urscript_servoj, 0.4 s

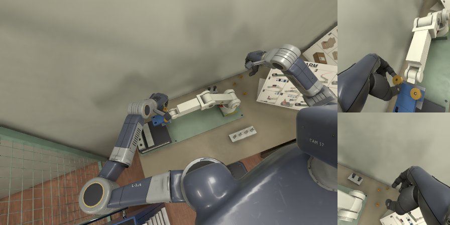R joints 48 51 -60 118 29 -105 42, 474 -215 364, 1 0 -100, 99 -17 1, 19, tips 14 23 124, 15 71 126, 7 43 74, -9 40 66, -22 39 59. L joints 72 87 -98 103 97 -46 -18, 469 238 312, 0 -1 -100, -71 70 0, 10, tips 15 -29 124, 16 -63 125, 7 -45 64, -10 -43 56, -22 -42 51. Torso joints 709. Base. Camera 98 245 1065, 41 -3 -91, -34 -93 -13
servoj([0.8421, 0.8867, -1.0465, 2.0574, 0.5000, -1.8272, 0.7372]) # right
rq_move(205) # right
set_thumb([0.014, 0.023, 0.124]) # right
set_index([0.015, 0.071, 0.126]) # right
set_middle([0.007, 0.043, 0.074]) # right
set_ring([-0.009, 0.040, 0.066]) # right
set_little([-0.022, 0.039, 0.059]) # right
servoj([1.2589, 1.5236, -1.7189, 1.7999, 1.6886, -0.8111, -0.3153]) # left
rq_move(227) # left
set_thumb([0.015, -0.029, 0.124]) # left
set_index([0.016, -0.063, 0.125]) # left
set_middle([0.007, -0.045, 0.064]) # left
set_ring([-0.010, -0.043, 0.056]) # left
set_little([-0.022, -0.042, 0.051]) # left
set_torso([0.709])
set_base([0.000, 0.000, 0.0000])

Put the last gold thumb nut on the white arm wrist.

servoj([0.8409, 0.8884, -1.0451, 2.0583, 0.5013, -1.8294, 0.7380]) # right
rq_move(206) # right
set_thumb([0.015, 0.023, 0.124]) # right
set_middle([0.006, 0.043, 0.074]) # right
set_ring([-0.009, 0.040, 0.065]) # right
set_little([-0.021, 0.039, 0.059]) # right
servoj([1.2613, 1.4932, -1.7392, 1.7497, 1.6964, -0.8042, -0.3941]) # left
rq_move(255) # left
set_thumb([0.016, -0.034, 0.123]) # left
set_index([0.016, -0.057, 0.124]) # left
set_little([-0.022, -0.042, 0.052]) # left
set_base([0.000, 0.000, 0.0004])
